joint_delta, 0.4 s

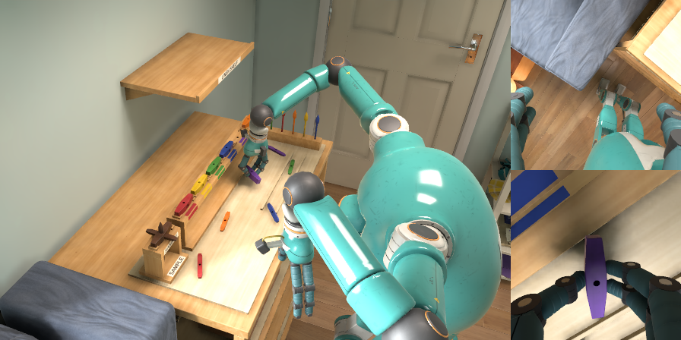R joints 95 90 -91 112 -93 68 -1, 456 -378 64, 11 -8 -99, -71 -70 -2, 16, tips 0 -17 145, 12 16 146, -12 16 146. L joints 116 104 -66 131 -56 101 -13, 301 300 292, 0 0 -100, 34 -94 0, 126, tips 0 75 145, 12 -74 147, -12 -74 147. Torso joints 449. Base. Camera 334 991 1063, 6 -81 -59, -99 -11 4

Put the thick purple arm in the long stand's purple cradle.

R542557545397607610606485t500512496i500491496m500491497 L500499500499499500500500 B500500500
